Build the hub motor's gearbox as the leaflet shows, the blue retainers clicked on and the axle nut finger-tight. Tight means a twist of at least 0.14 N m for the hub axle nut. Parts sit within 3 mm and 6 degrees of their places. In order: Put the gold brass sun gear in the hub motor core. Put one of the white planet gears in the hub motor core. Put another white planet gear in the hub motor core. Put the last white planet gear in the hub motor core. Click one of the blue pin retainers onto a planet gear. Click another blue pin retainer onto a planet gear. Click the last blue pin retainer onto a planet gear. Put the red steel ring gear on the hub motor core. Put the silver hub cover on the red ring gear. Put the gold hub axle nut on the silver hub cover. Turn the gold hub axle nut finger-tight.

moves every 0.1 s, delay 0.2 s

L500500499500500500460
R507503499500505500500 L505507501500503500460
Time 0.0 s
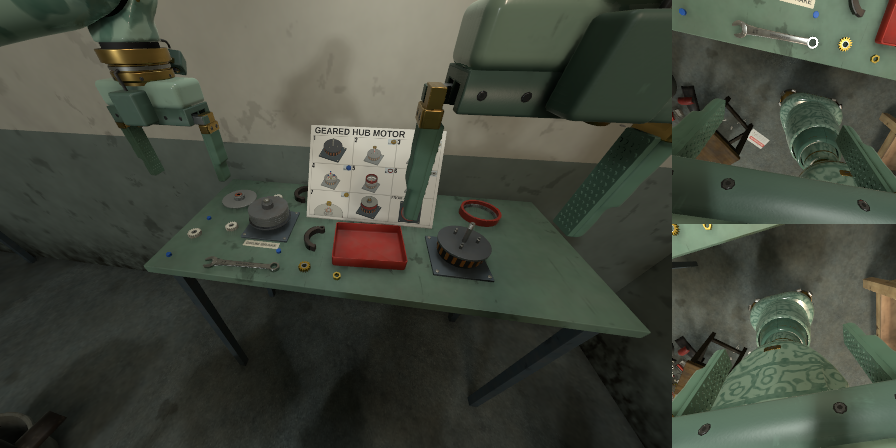C539 R532528284499600500599501483110e598496266 L443542330500600500599500483110e390507284

R518509498500512500500 L511519504500508500460
R529514498500517500500 L518530508500511500480
R537518497500518500500 L523537510500512500500
R540519496500518500500 L525541510500512500500
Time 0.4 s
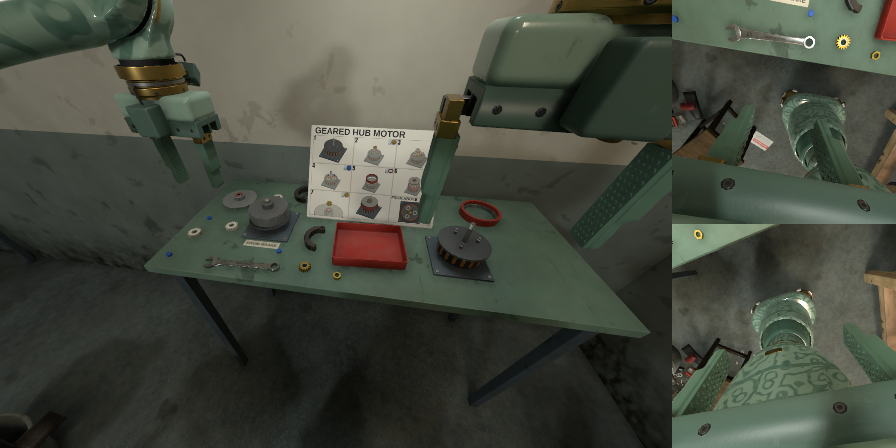C539 R539532284499600500595501469110e605499264 L447550332501600500596500473050e392511288

R540520496500518500500 L525542509500512500500
R540520496500518499500 L525542509501513500500
R540520495500518499500 L525542510501513500500
R539519494500518499500 L525542510500512500500
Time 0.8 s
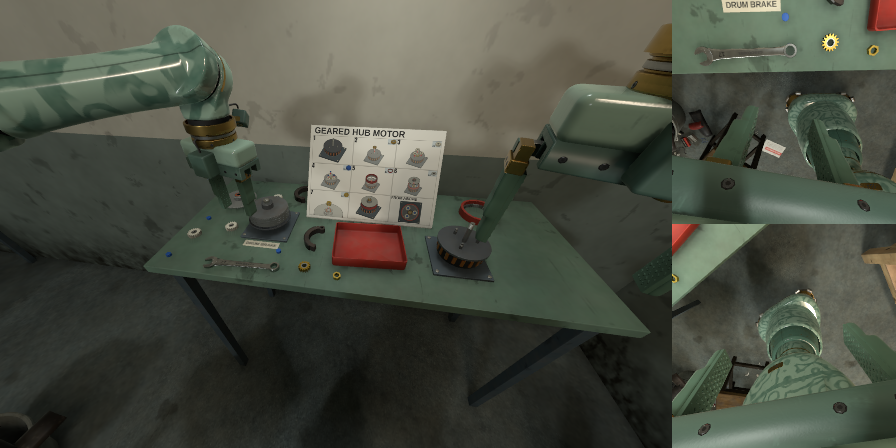C539 R556541283499600500583501445110e619508254 L457567336500600500590500456050e397520296

R539520494500518499500 L525542510500512500500
R539520492500518499500 L525542510501512499500
R539520490500518500500 L525541511501512499500
R538520488500518500500 L524541510500512500500
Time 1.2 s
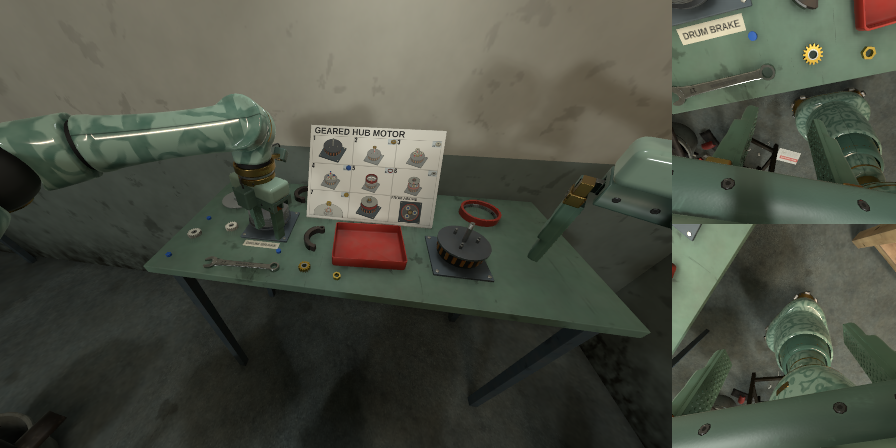C539 R573550280500600500565500424110e629517241 L468586341500600500581500441050e406530304

R538520487500518499500 L523541510500512500500
R536520484500518499500 L519537508501511500500
R533519481500518499500 L514529506501510500500
R527517481500517499500 L508518503501507500500
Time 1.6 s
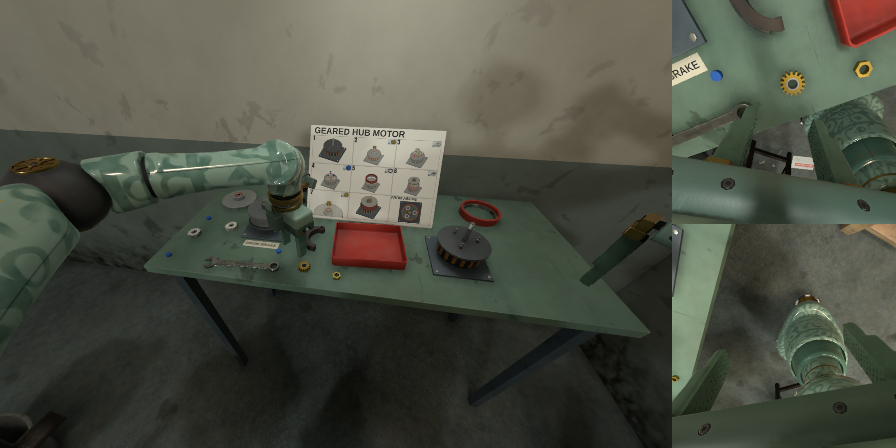C539 R589559275499600500543500410110e636527225 L478603345500600499569500428050e415541309

R521513484500515499500 L503509501
R512507489500510500500
R504503495
L499500500
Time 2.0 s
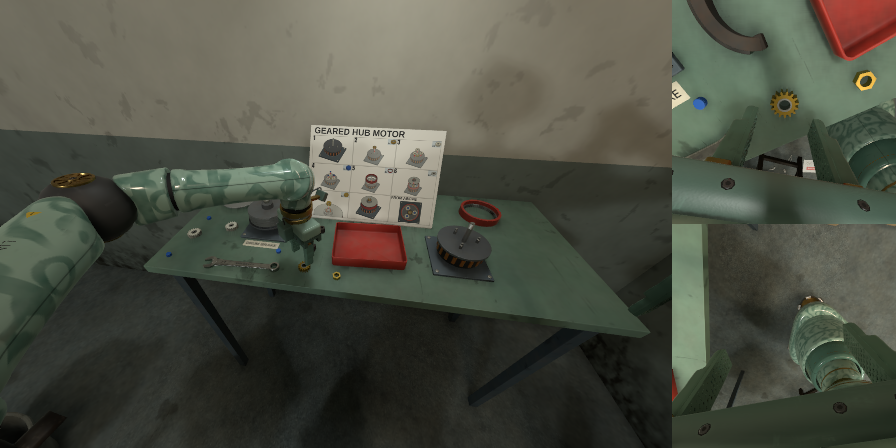C539 R598565268500600501523501403110e638535213 L480608346500600500565500424050e418545310

R500499500499500499500
R500499500
hold
hold
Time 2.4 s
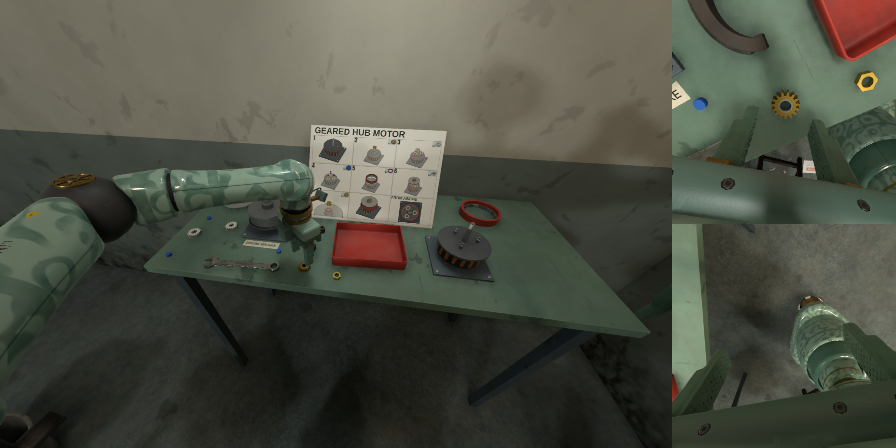C539 R598565268500600500522500402110e638534213 L480608346500600500565500424050e418545310

L500499499
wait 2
L500501499500499500500
L500510500500493500500
L501521500500488500500
L501525500500489499500
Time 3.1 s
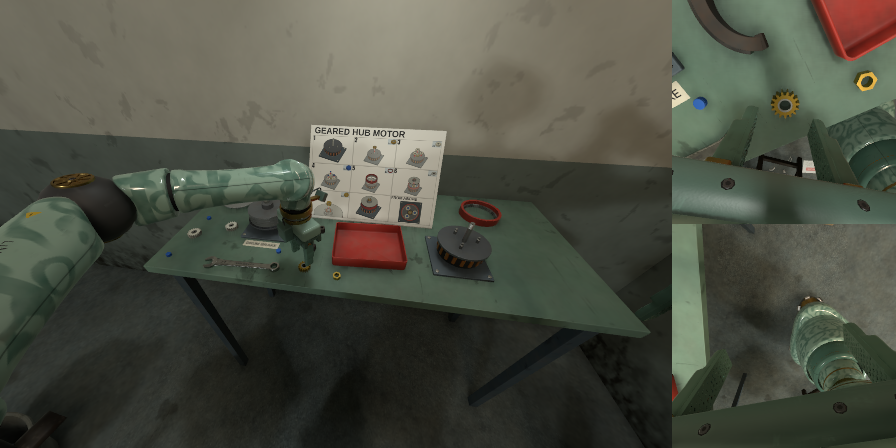C539 R598565268500600500522500402110e638534213 L480609346500600500566500425050e418545310

L501522500500494499500
L500515500500497500500
L500509499
hold
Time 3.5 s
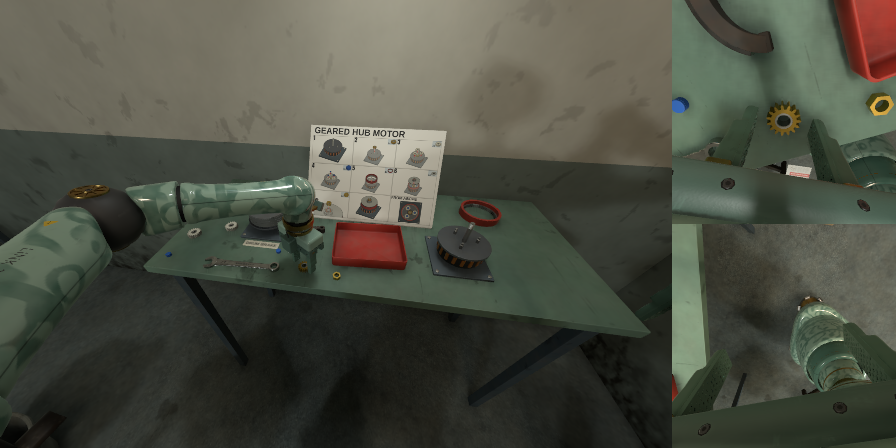C539 R598565268500600500522500402110e638534213 L480619346500600499575499434050e419550310

hold
L500501499500500500460
L500501499500500500460
L499501500500501500467
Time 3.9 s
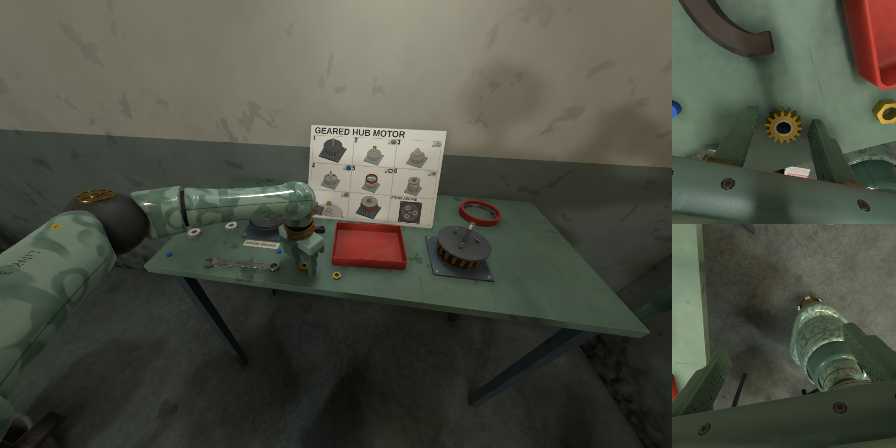C539 R598565268500600500522500402110e638534214 L481620346500600499576499435048e419551310

hold
hold
hold
L500491500
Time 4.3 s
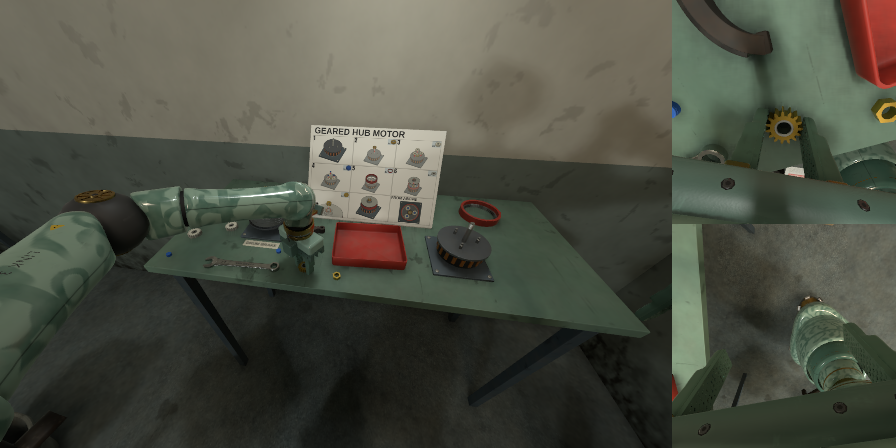C539 R598565268500600500522500402110e638534214 L480620346501600500575499434032e419551310

L503481498500501500500
L515472494500502500500
L526469488500504500500
L535470485500505500500
L538473484500504500500
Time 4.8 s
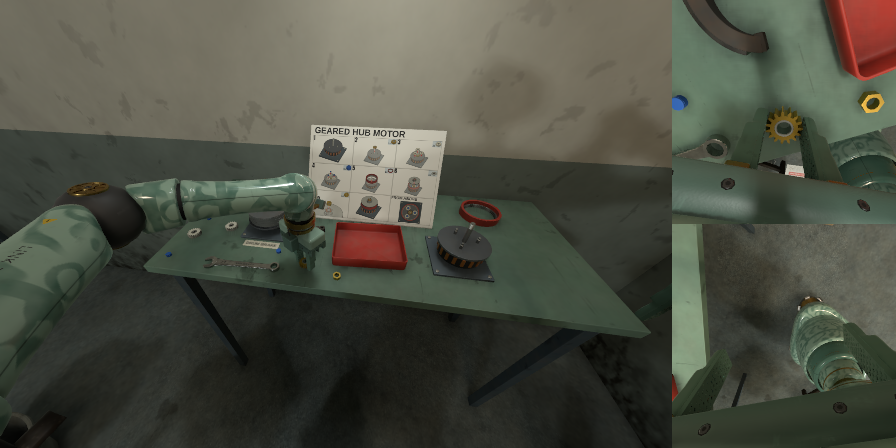C539 R598565268500600500522500402110e638534213 L485612344501600500574499433032e422545311

L540474483500504500500
L540474483500505500500
L540474483500505500500
L540473483500504500500
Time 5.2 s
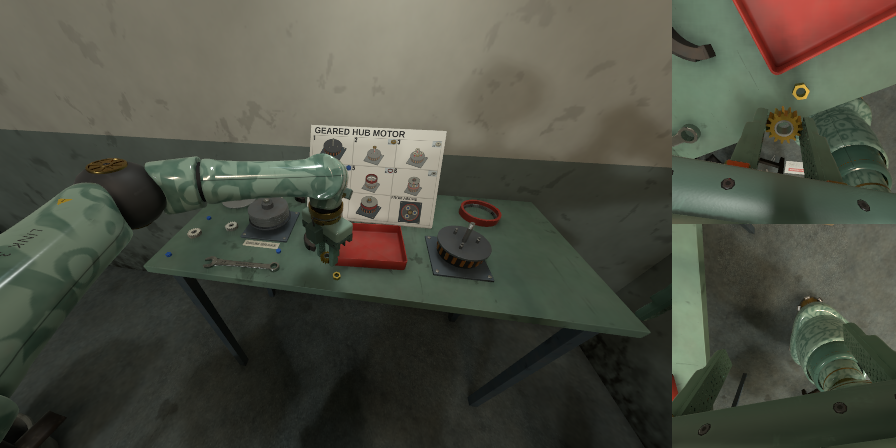C539 R598565268500600500522500402110e638534213 L501600337500600500569500428032e434538313

L539473483500504500500
L539474483500505499500
L539475483500505499500
L538475483501504500500
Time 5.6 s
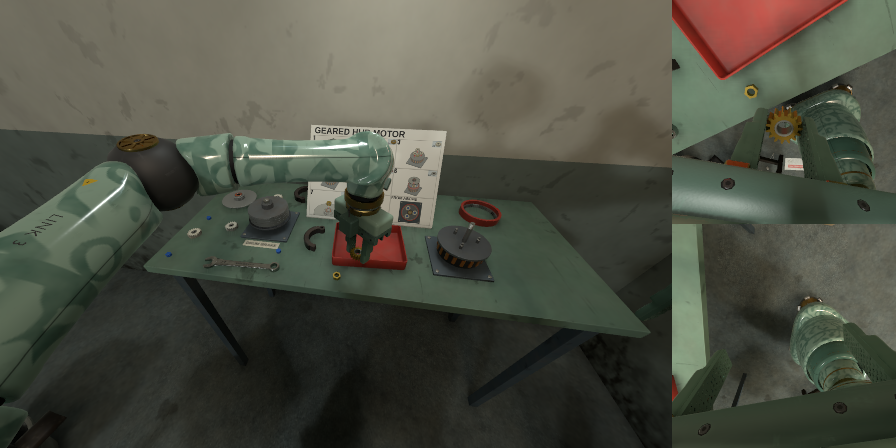C539 R598565268500600500522500402110e638534214 L518589330500600499564500423032e449531312

L531480486501504500500
L522485490500503500500
L511492495
L504497498
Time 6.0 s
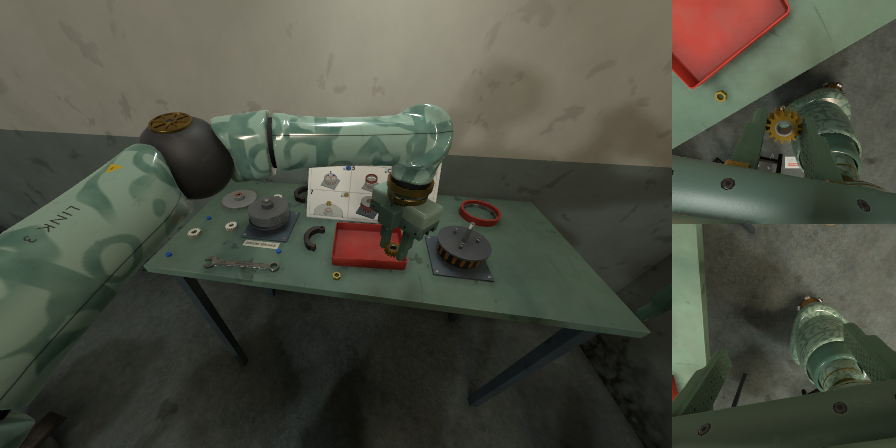C539 R598565268500600500522500402110e638534214 L532580324500600500559500419032e462526309

hold
hold
hold
B501500499
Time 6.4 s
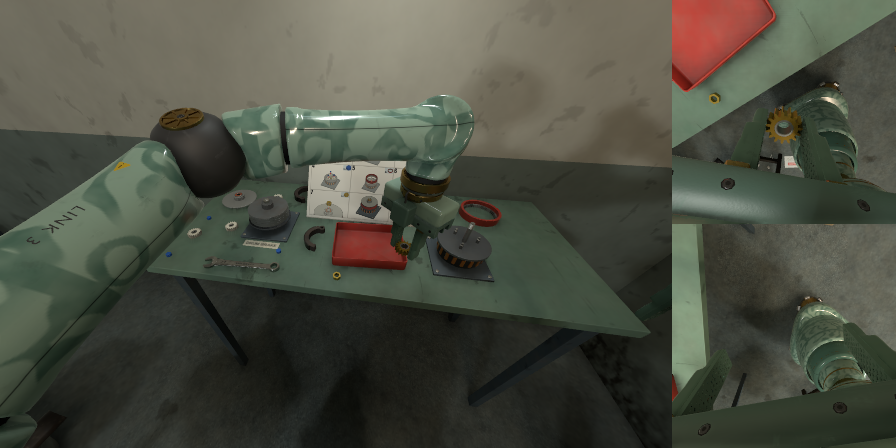C539 R598565268500600500522500402110e638534213 L534579323500600500559500419032e463525308

B504499497
B508499495
B511499493
B513498491
B515497489
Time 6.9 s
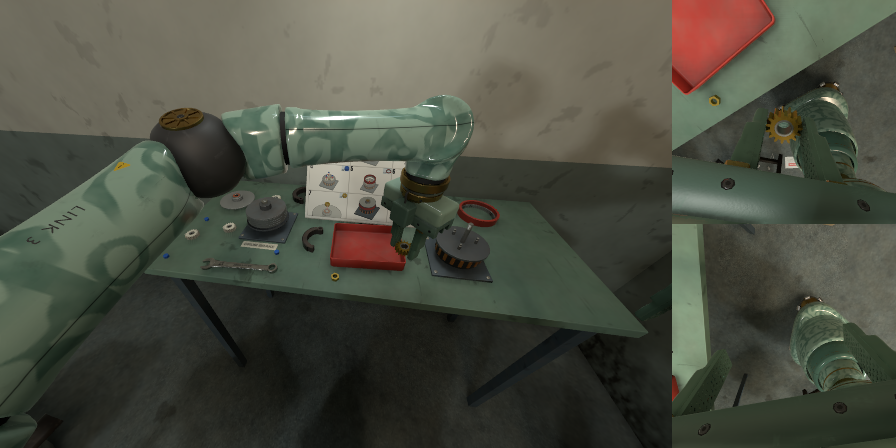C539 R598565268500600500522500402110e638534214 L534579323500600500559500419032e464525309

B518497487
B520497486
B522497485
B524496483
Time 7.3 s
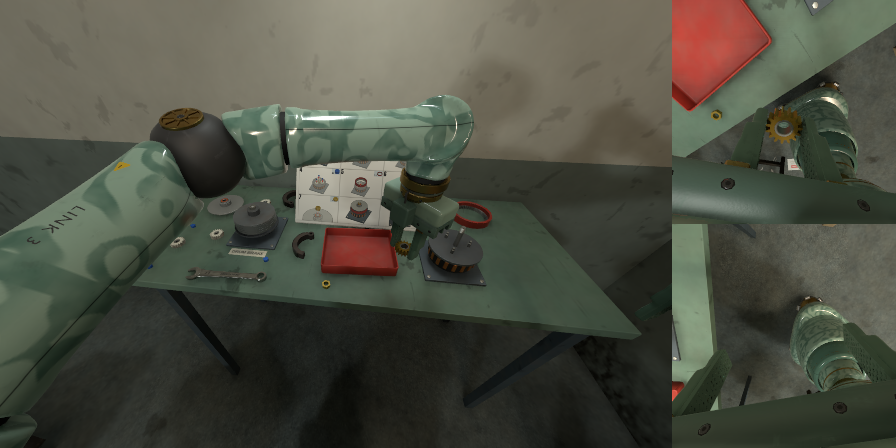C539 R598565268500600500522500402110e638534214 L534579323500600500559500419032e464525310

B526496482
B527496481
B527496481
B527496481
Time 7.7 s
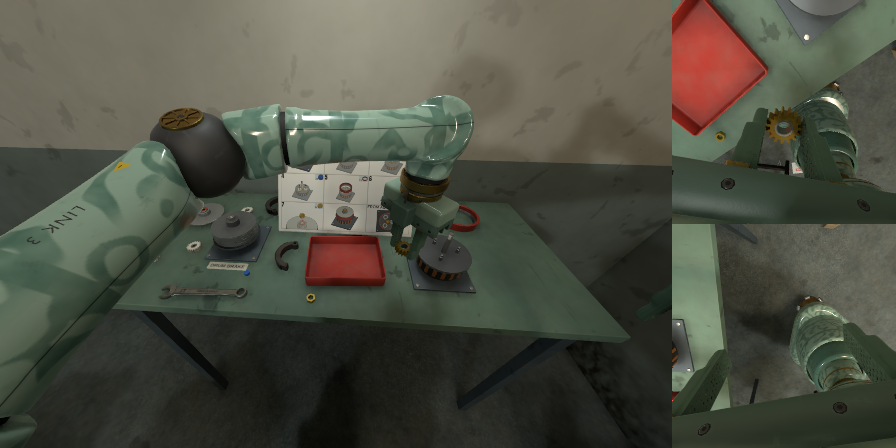C539 R598565268500600500522500402110e638534214 L534579323500600500559500419032e464525310

B528496480
B528495480
B527495481
B526496482
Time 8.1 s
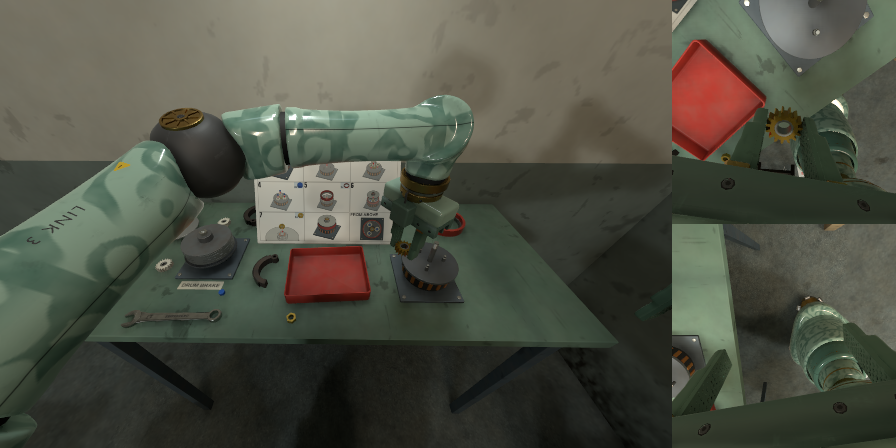C539 R598565268500600500522500402110e639534214 L534579323500600500559500419032e465525310

B526496482
B524496483
B522497485
B520497486
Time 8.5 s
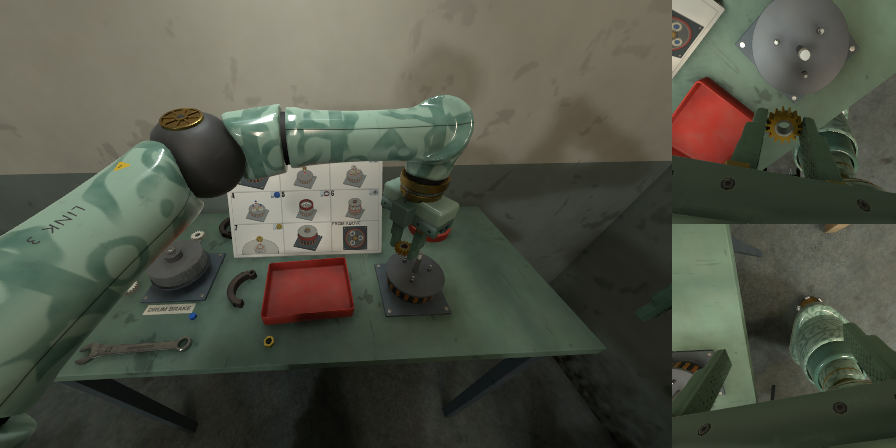C539 R598565268500600500522500402110e639534214 L534579323500600500559500419032e464525310

B518497488
B515498489
B512498491
B510499493
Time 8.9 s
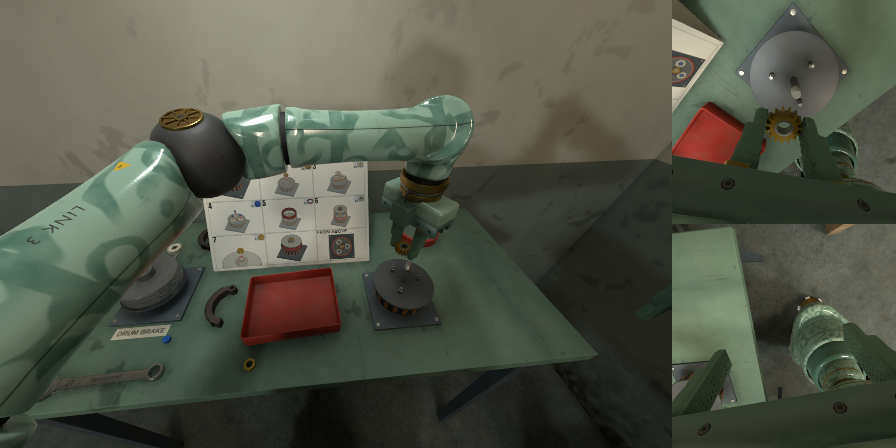C539 R598565268500600500522500402110e638534213 L534579323500600500559500419032e464525309

B507499496
B504500497
L499499499
hold
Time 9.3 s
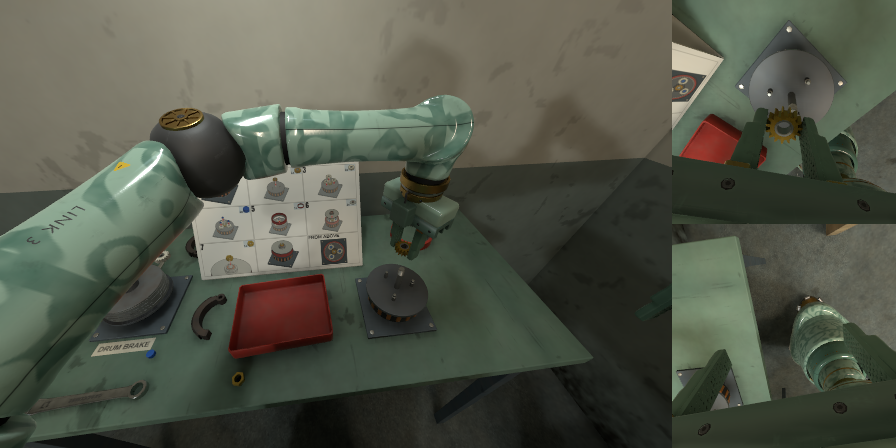C539 R598565268500600500522500402110e638534213 L534579323500600500559500419032e463525308

hold
hold
L504498497500501499500
L507498495500502499500
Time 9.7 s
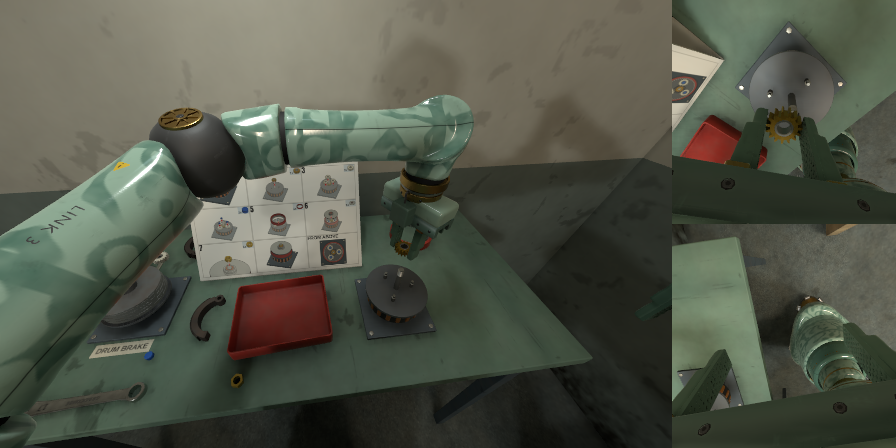C539 R598565268500600500522500402110e638534214 L534579323500600500559500419032e463525308

L506499496
L502501498
hold
L499501500
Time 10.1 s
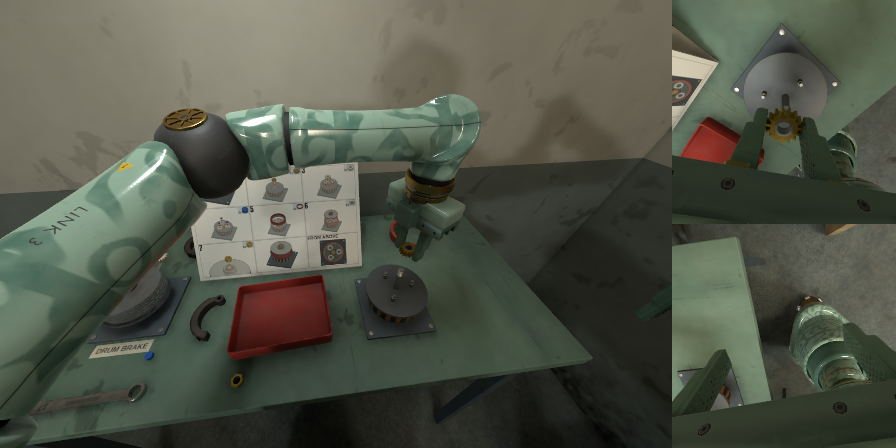C539 R598565268500600500522500402110e638534214 L536578322500600500557499418032e465525308

hold
hold
L497509495499499500500
L494518492499498499500
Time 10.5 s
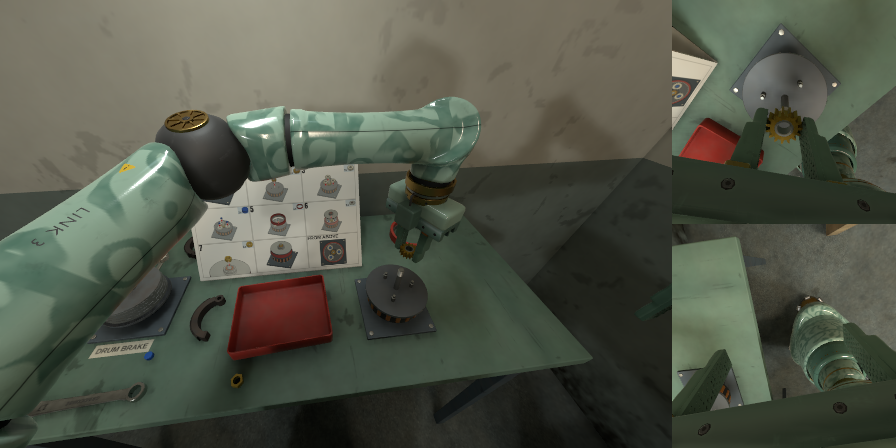C539 R598565268500600500522500402110e638534213 L536579322501600500557499418032e465526308

L494521493500498499500
L497518496
L499513498
L500509498
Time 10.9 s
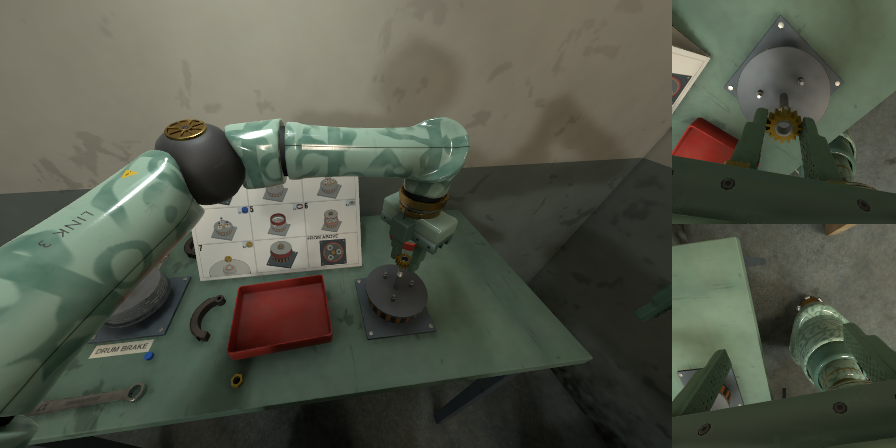C539 R598565268500600500522500402110e638534213 L534586319501600499559498419032e462530310

L500505499
hold
hold
hold
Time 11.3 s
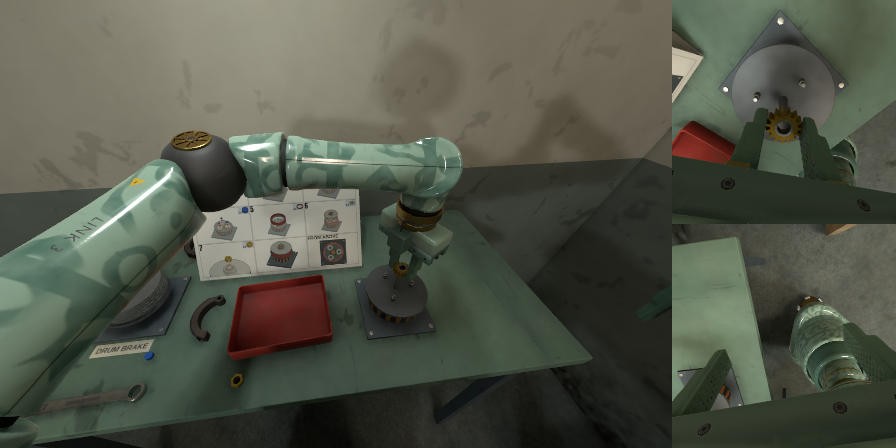C539 R598565268500600500522500402110e638534213 L534590319501600499559499419032e462531310

L500508499
L500516499
L500521500
L500522499
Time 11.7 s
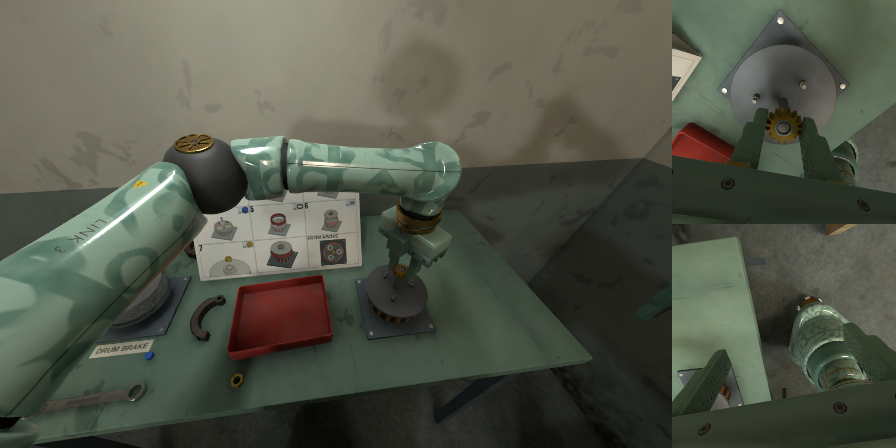C539 R598565268500600500522500402110e638534213 L534593319501600499559499419032e462533310

L500519499
L500516499
L500512499
L500508499
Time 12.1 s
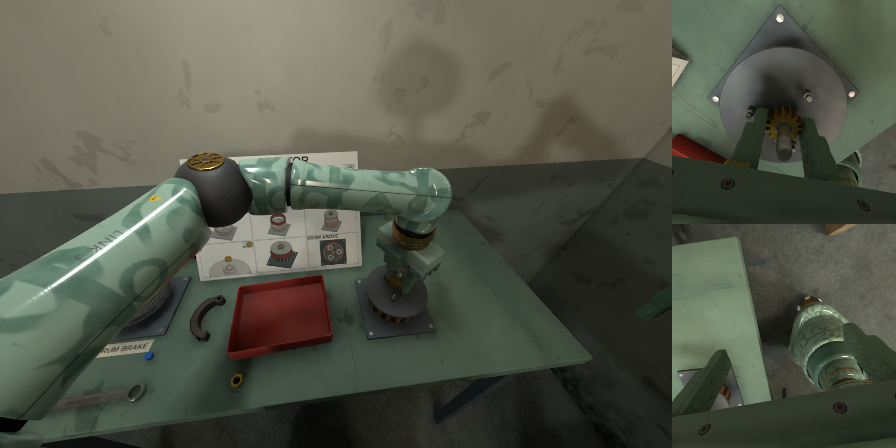C539 R598565268500600500522500402110e638534213 L534601319501600499559498420032e462539310

hold
L500501499
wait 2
L500500499499500500510
L500500499499500500505
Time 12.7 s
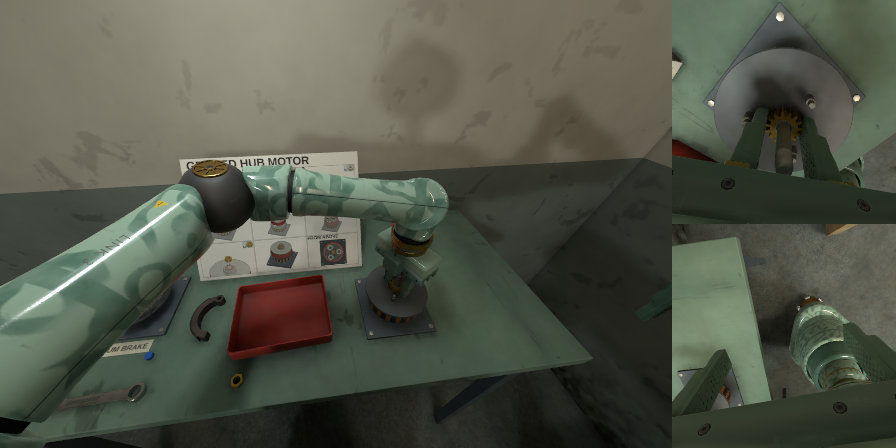C539 R598565268500600500522500402110e638534214 L534604319501600499559499420032e462540310

hold
hold
hold
hold
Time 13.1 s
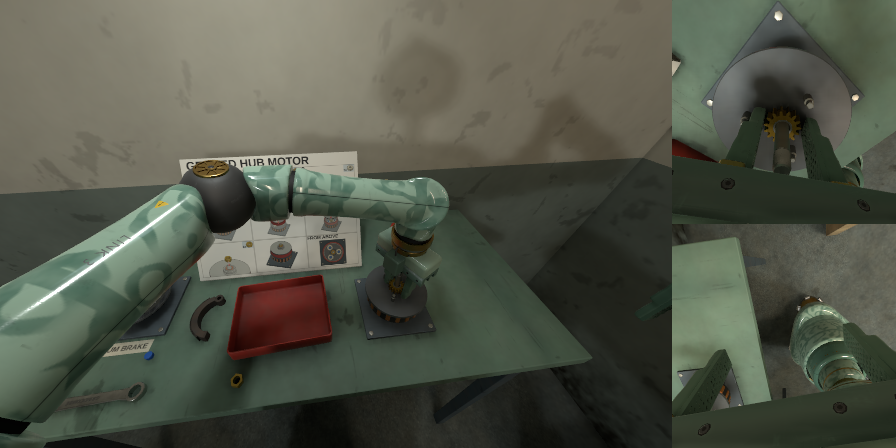C539 R598565268500600500522500402110e638534213 L534604319501600499559498420037e462540310

L500490500
L500477500
L500461500
L496454500500499500500
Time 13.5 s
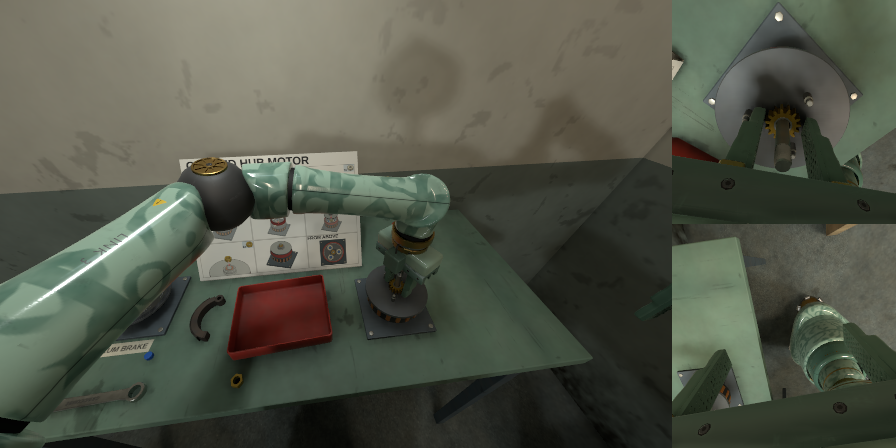C539 R598565268500600500522500402110e638534213 L535599319501600499559498420037e462537310

L481462500500495500500
L463477500500491500500
L451491500500489500500
L446499500500489500500
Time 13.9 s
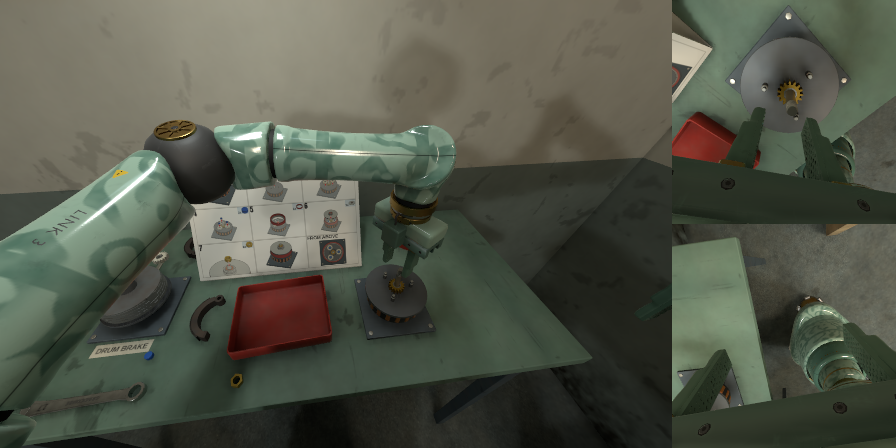C539 R598565268500600500522500402110e638534214 L527584319502600499565498424037e453527311

L445503499499490501500
L445503499499490501500
L445503499499489501500
L444503499499489501500
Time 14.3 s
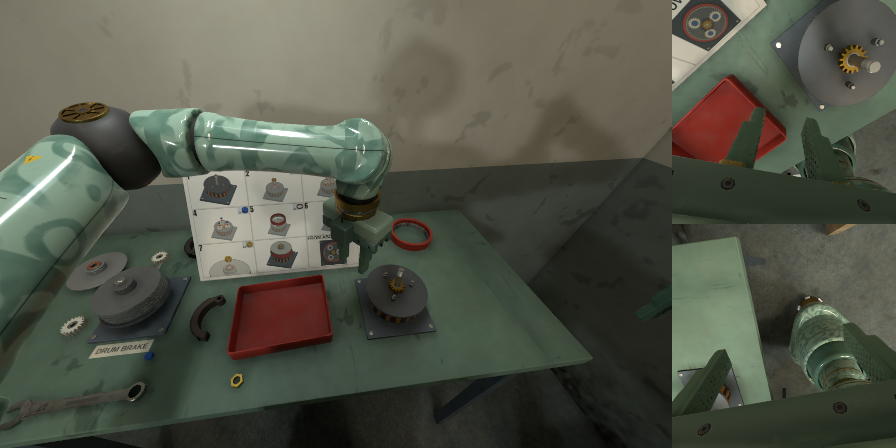C539 R598565268500600500522500402110e638534213 L504584319502600500575498434037e431524311

L444503499499489501500
L445503500500489501500
L445503500500489501500e451508479
L445503500499489501500
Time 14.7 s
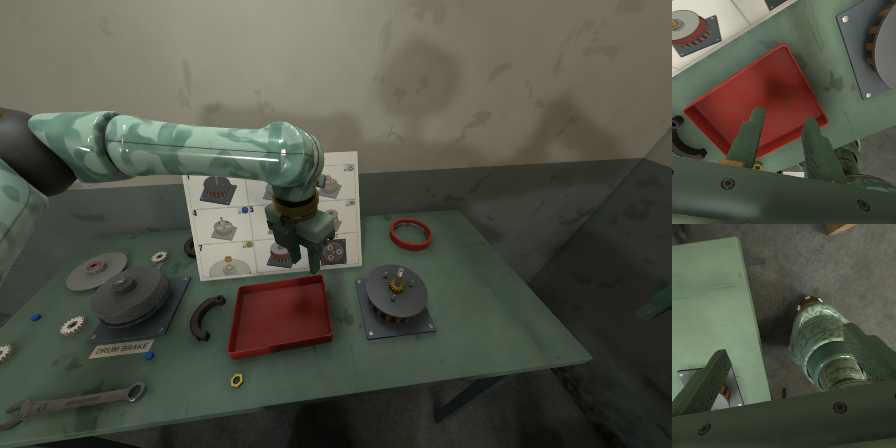C539 R598565268500600500522500402110e638534213 L481585319502600500585498447037e409524305

L445503500499489500500
L445503501500489501500
L445503502500489501500
L445503504499490501500
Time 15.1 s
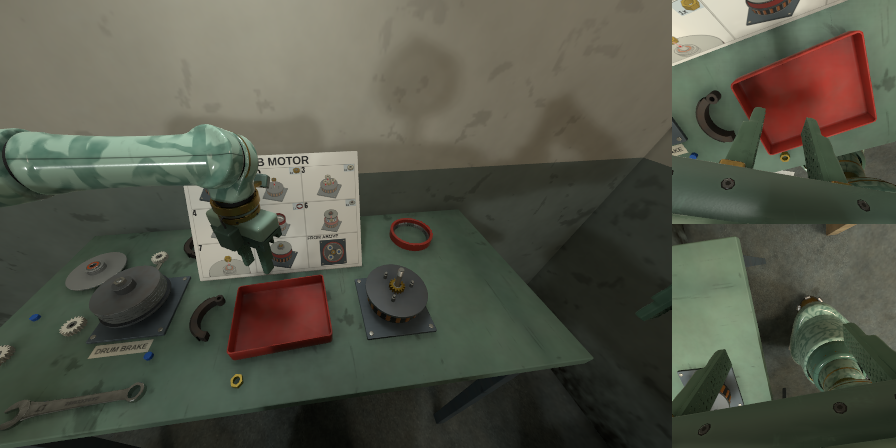C539 R598564268500600500522500402110e638534213 L458586320502600500592498462037e390528293

L445504507499490501500
L445504510500489501500
L446503513500489501500
L447503515500489501500
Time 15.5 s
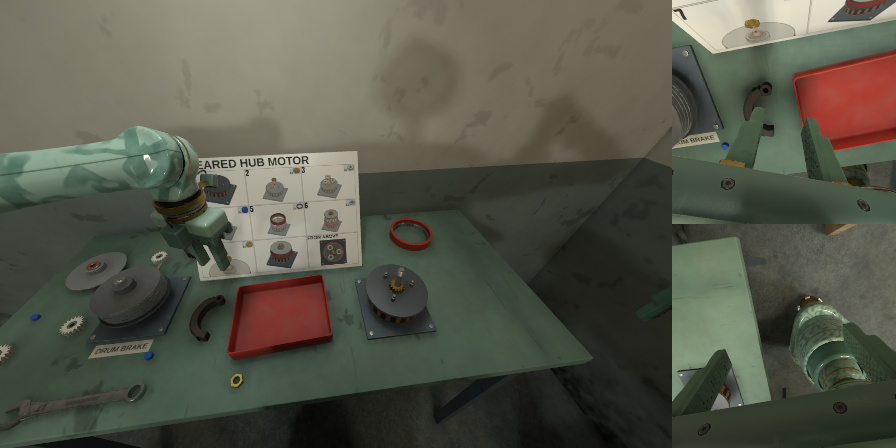C539 R598564268500600500522500402110e638534213 L435587323502600500597498476037e377533279

L449503518500489501500
L450504521500489501500
L451503525500489501500
L452503528500489501500
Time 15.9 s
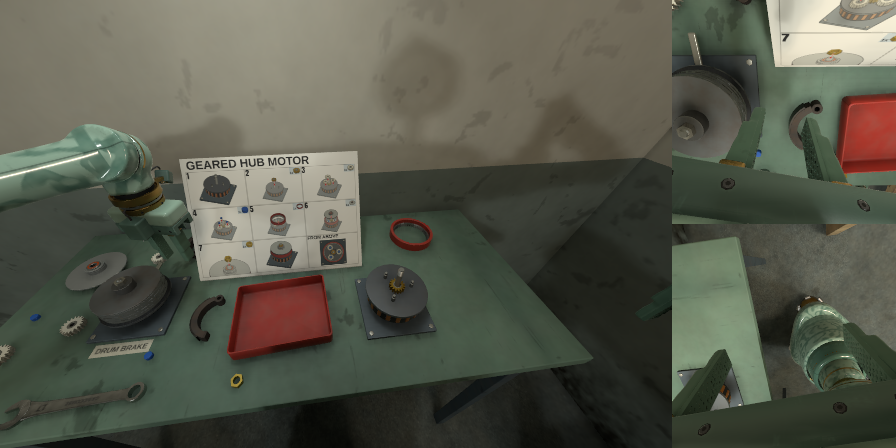C539 R598564268500600500522500402110e638534213 L414589331502600499600498492037e372536271

L453503529500490501500
L454504530501490502500
L454507530501489502500e509497516
L457512529501489501500
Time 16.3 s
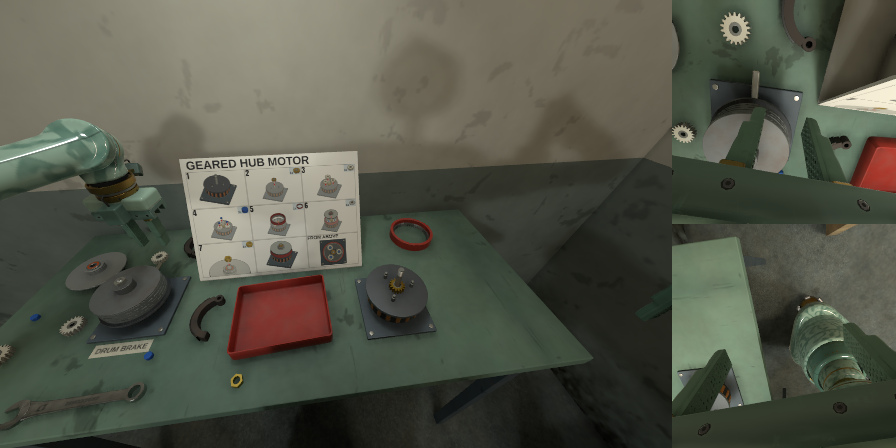C539 R598564268500600500522500402110e638534213 L394590343501600499600499508037e373537273

L465524524501489501500
L475537517500489501500
L486538509501491502500
L494531503501493502500
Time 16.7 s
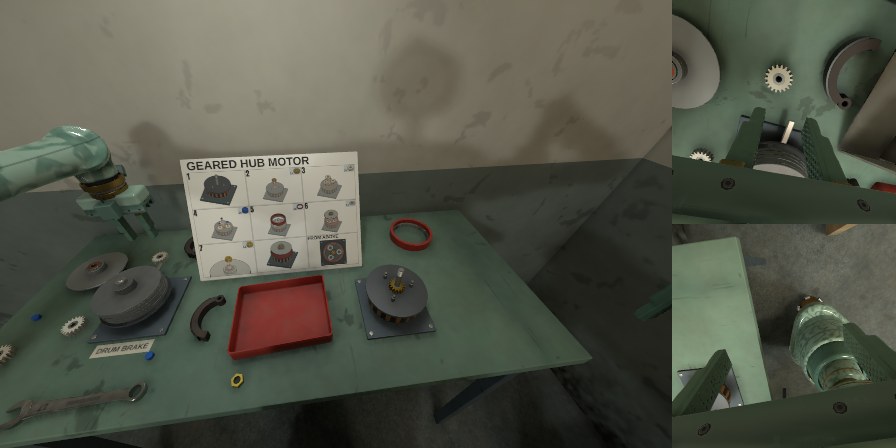C539 R598565268500600500522500402110e638534213 L379600353502600499597499524037e378539281

L498519500501495501500
L500509500
hold
hold
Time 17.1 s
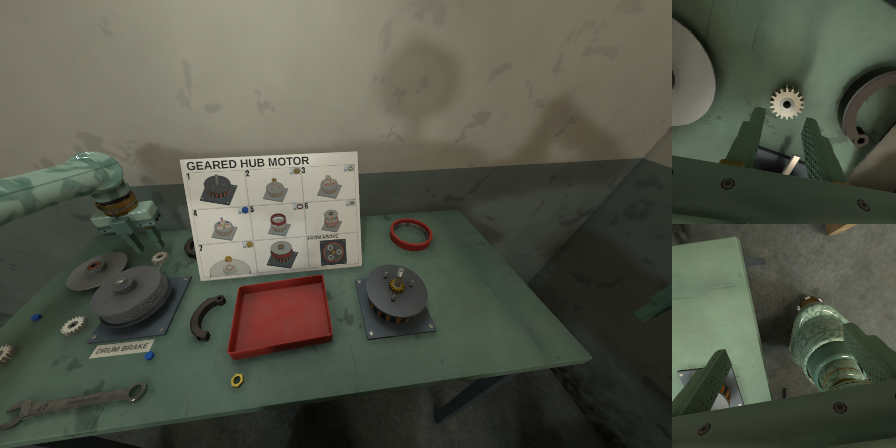C539 R598565268500600500522500402110e638534213 L378609354500600500595500531037e379542282

hold
L500506501500504500519
L501512502500507500500
L501515502500509500500
L501515501500508500500
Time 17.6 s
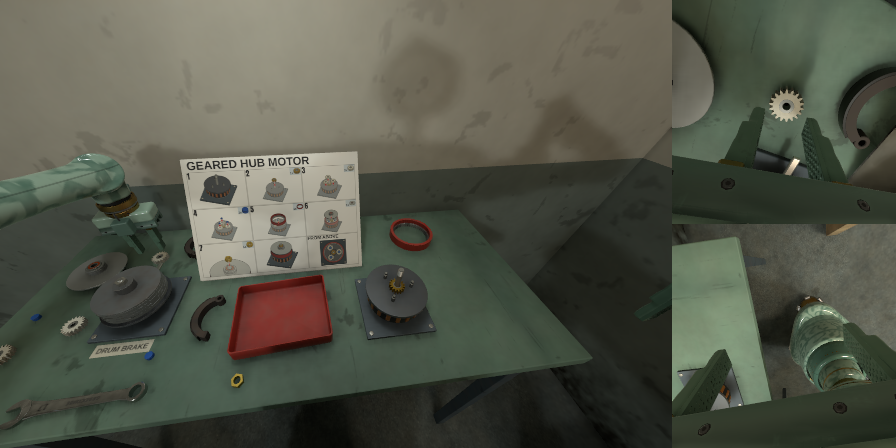C539 R598565268500600500522500402110e638534214 L378611354500600500596500527056e379543283

L501515500500505500500
L500513500
L499510500
L500506500
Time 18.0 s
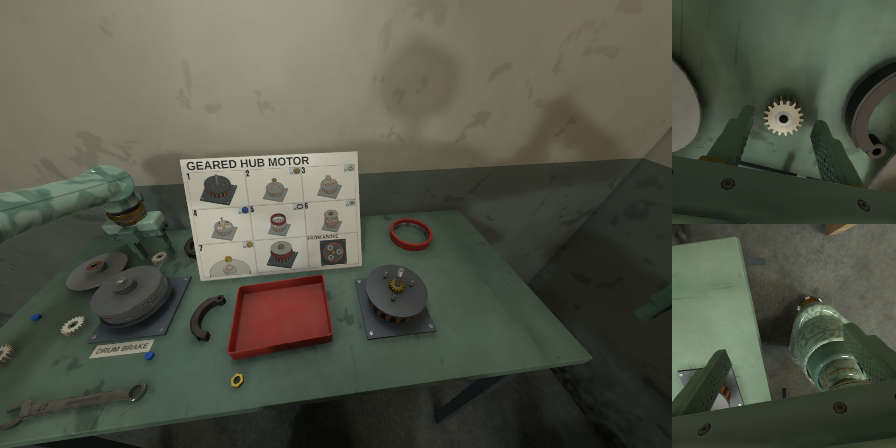C539 R598565268500600500522500402110e638534213 L378618355500600500598500518056e380546284

L500503499
hold
hold
L500500500500500500460
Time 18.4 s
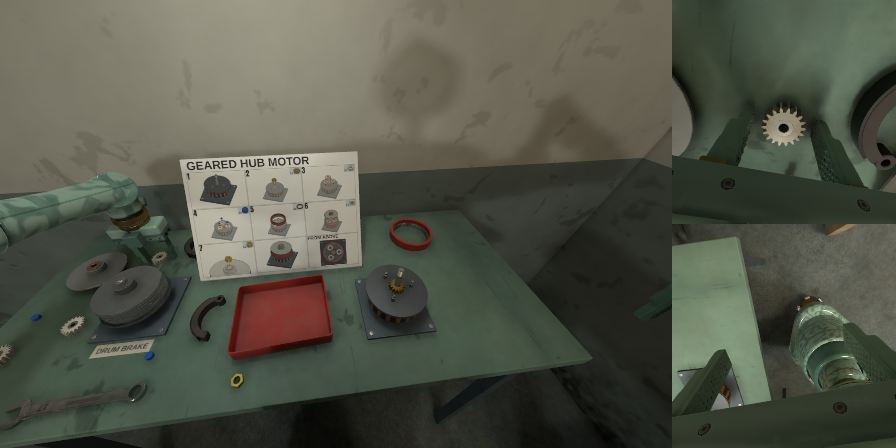C539 R598565268500600500522500402110e638534214 L378620355500600500598500519056e381546285

L500500500500500500460
L500500499500500500460
L500500499500500500490
L500500500500500501490
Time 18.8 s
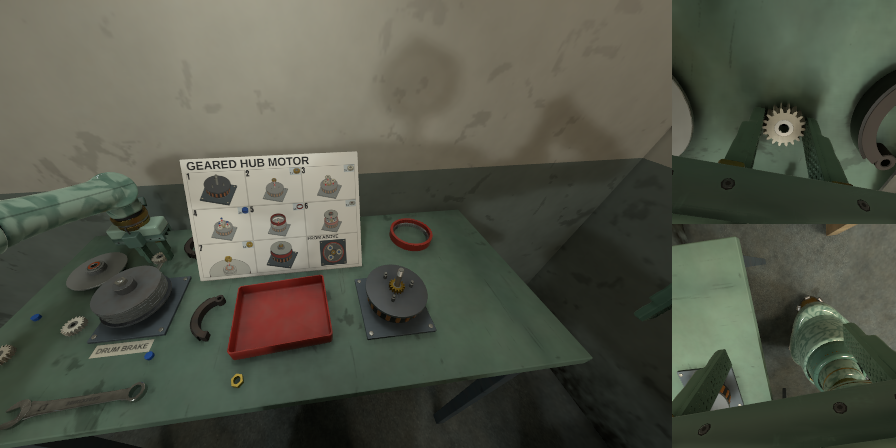C539 R598565268500600500522500402110e638534213 L378620355501600500598499519038e381546285

L500500500500500501490
hold
hold
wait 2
L500489500500501500500
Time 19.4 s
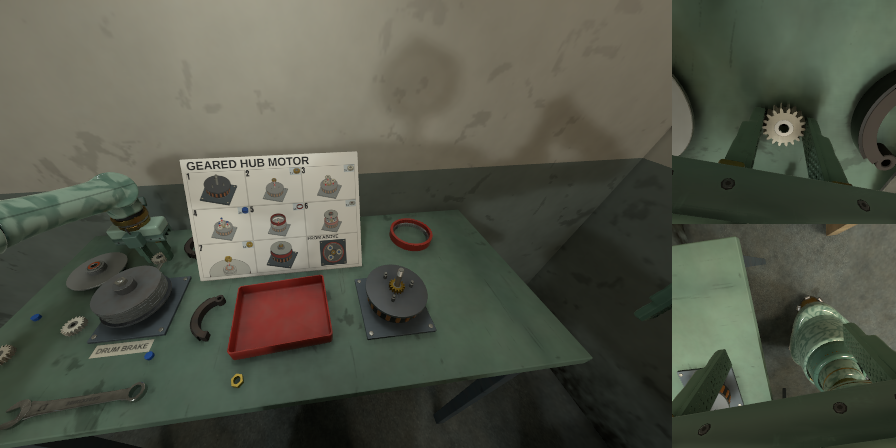C539 R598565268500600500522500402110e638534214 L378620355500600500598500519038e381546285

L500476500500502500500
L500460499500504499500
L502451498500506499500e495480495
L509449493499507500500
